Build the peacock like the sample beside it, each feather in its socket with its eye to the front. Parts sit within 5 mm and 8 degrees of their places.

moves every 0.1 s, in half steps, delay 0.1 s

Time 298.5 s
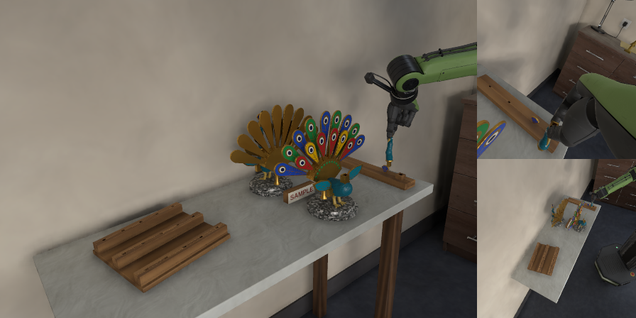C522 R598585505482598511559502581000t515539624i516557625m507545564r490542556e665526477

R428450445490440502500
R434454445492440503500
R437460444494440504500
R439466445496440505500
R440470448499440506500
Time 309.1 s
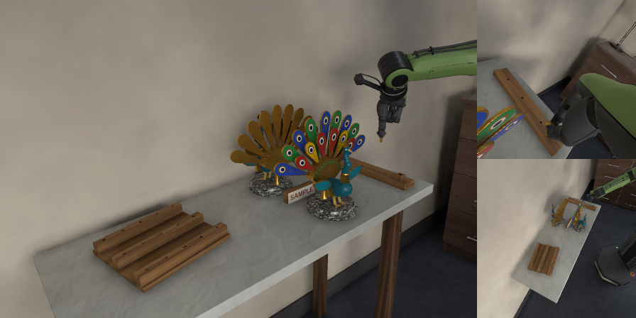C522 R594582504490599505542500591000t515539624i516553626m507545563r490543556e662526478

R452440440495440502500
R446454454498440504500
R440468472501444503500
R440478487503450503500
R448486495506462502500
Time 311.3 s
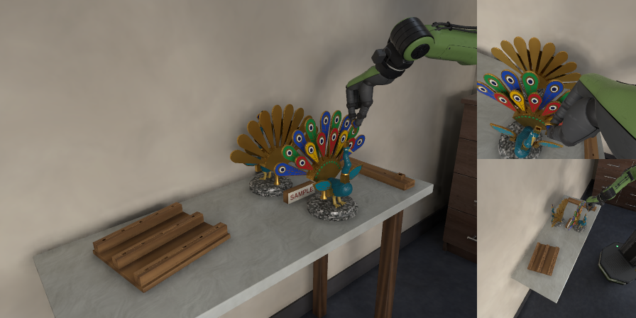C522 R566567473488599495455499589000t515539624i516553626m507545563r490543556e652526479

R502500501
R502500501
hold
hold
hold
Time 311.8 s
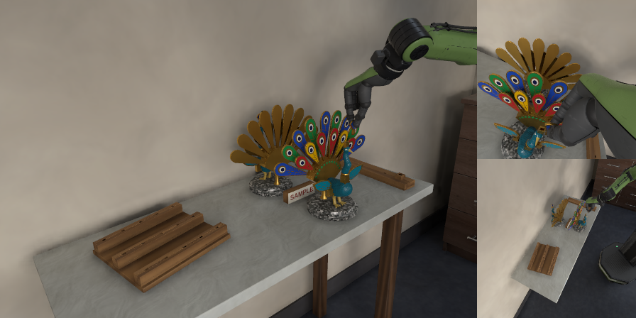C522 R565567473488599495455499589000t515539624i516553626m507545563r490542556e653526479

hold
R494502504502498501500
R487506510503494503500
R484510513503492503500
R485514513501492503500
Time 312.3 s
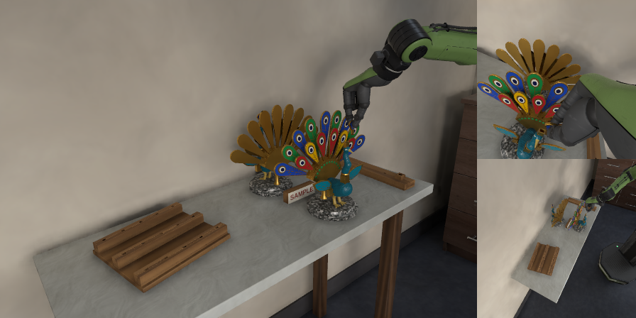C522 R564568475487599496452498588000t515539624i516553626m507545563r490543556e653525480

R490516509501494503500
R497516503499496502500
R500510500
hold
hold
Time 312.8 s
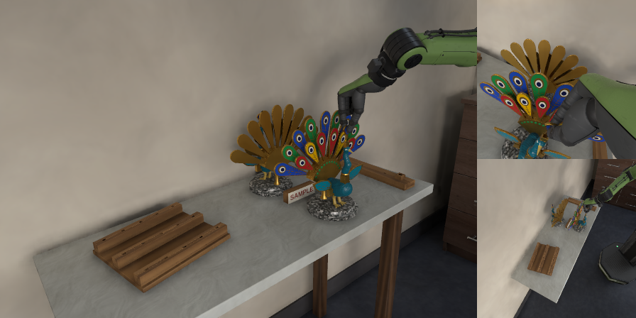C522 R562571476486599495449497586000t515539624i516553626m507545563r490543556e653525480

hold
R499502497501500498500
R500504496501498498500
R499506497501498498500
R500508500
R500510500498500499500
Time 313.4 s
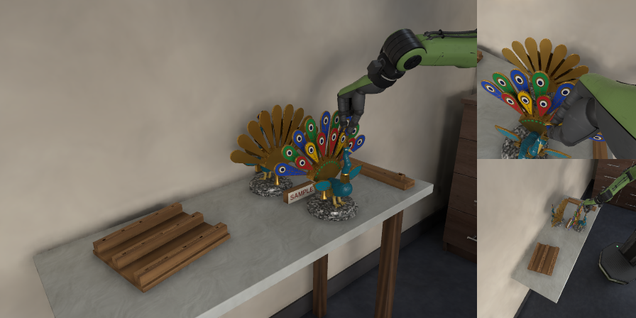C522 R562572476487599495448498586000t515539624i516553626m507545563r490543556e653526479

R500510500
R500506500
hold
hold
R501502498500496500500
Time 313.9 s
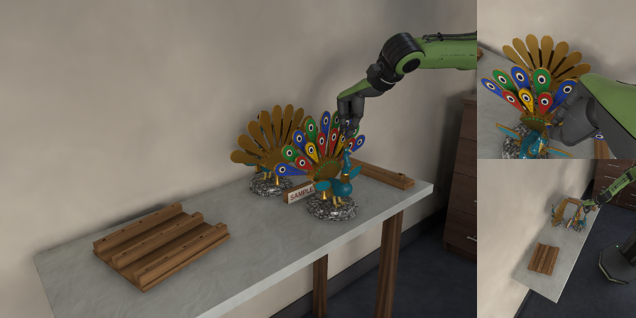C522 R562574476487599494448498586000t515539624i516553626m507545563r490543556e653526478

R499504497501494498500
R499506497501494498500
R499506497500496500500
hold
R500502500
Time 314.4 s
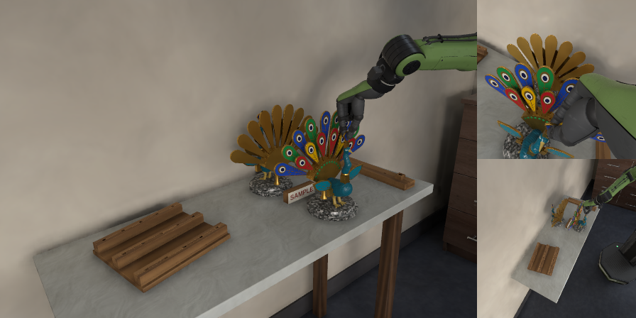C522 R562575476488599494445498583000t515539624i516553626m507545563r490543556e654526478

Rt503512496r500501500
hold
Rt502509497i501491497
Rt500503499i500497499r500499500
R499500497t500499500i500501500
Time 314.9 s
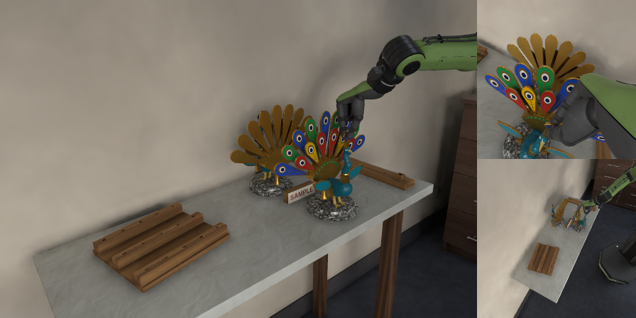C522 R562575476488599494445498584000t515538624i516553626m507545563r490543556e654526478

Rt500498500i500502500
Rt500497500i500503500
Rt500496500i499504500
R500496500t500491500i499511500m500498503r500499505
R500484500502500501500t500493500m500498505r500498507
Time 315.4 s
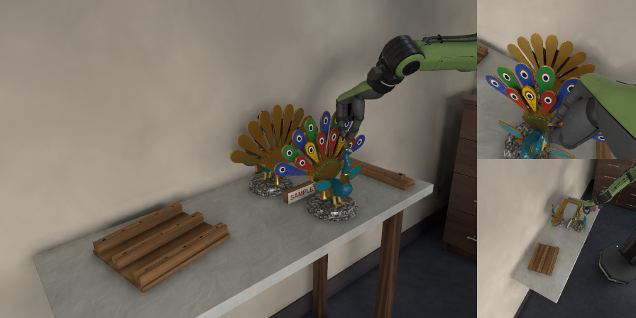C522 R562575475488599494445498584004t515533625i516559626m507544564r490542557e654527478

R500468500504502502500m500499507r500498508
R500452500506504502500r500499505
R500440500508504501500r500500503
R503430499510506502500m500500502r500500502
R505424498509506504500m500500502
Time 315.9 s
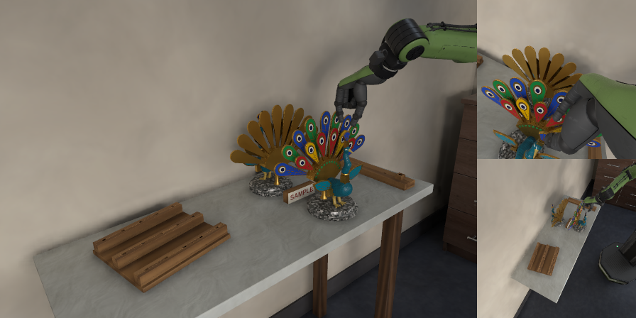C522 R562562476486599500448493585011t515528624i515566626m507543571r490540565e651523482

R508422497511504505500m500500502
R509428495512502503500m499500502
R509442495508500501500
R508458497506500501500
R503478497m500501501
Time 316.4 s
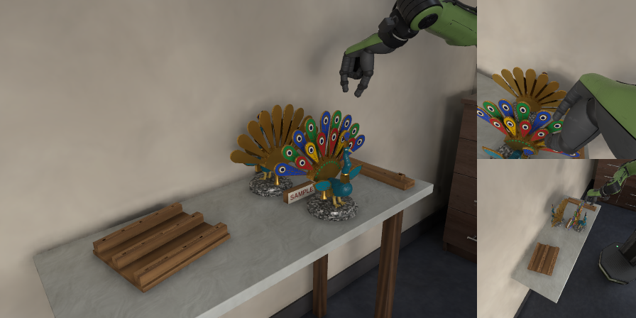C522 R564546475483598508450484585011t515528625i515566626m506543573r490540566e647518488

hold
R500500500500500500500
hold
hold
hold
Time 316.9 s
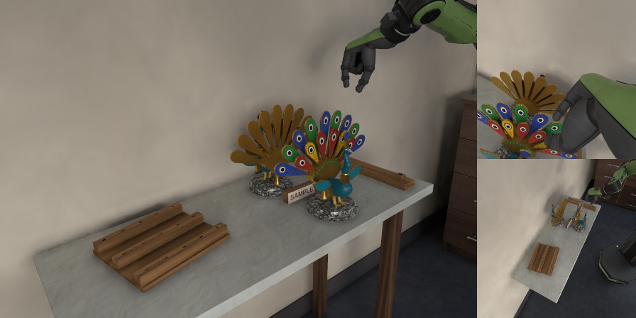C522 R564545475483598509450484585012t515528625i515566626m506544574r490540566e647518488

hold
hold
hold
hold
hold
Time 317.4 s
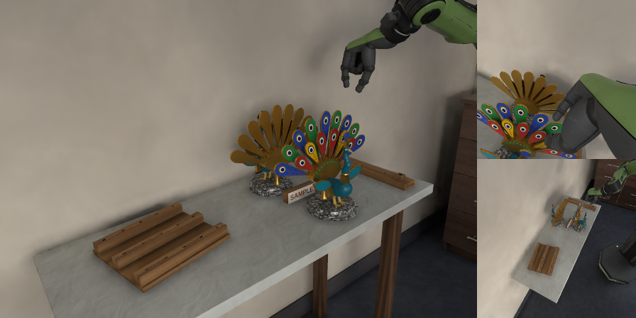C522 R564545475483598509450484585012t515528625i515566626m506544574r490540566e647518488

hold
hold
hold
hold
hold
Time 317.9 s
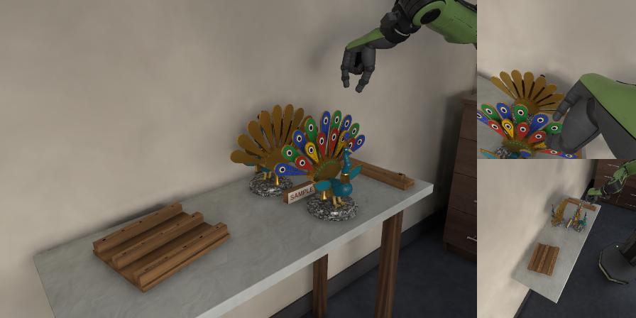C522 R564545475483598509450484585012t515528625i515566626m506544574r490540566e647518488

done
